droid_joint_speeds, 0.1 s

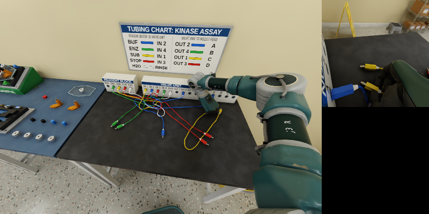R joints 94 45 -119 70 -93 100 7, 543 -405 -4, 19 -26 -95, -91 -40 -7, 1, tips 18 34 105, 19 58 106, 6 44 72, -10 40 64, -21 39 58. Torso joints 654. Base. Head -12 46. Camera 132 -20 527, 68 -14 -72, -20 -98 0

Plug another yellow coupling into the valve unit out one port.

[0.00, 0.00, 0.00, 0.00, 0.00, 0.00, 0.00, 1.00, 0.000, 0.000, 0.000, 0.000, 0.000, 0.000, 0.001, 0.000, -0.019, 0.000, 0.006, -0.018, 0.001, 0.003, -0.013, 0.000, 0.000, 0.000, 0.00, 0.00, 0.00]
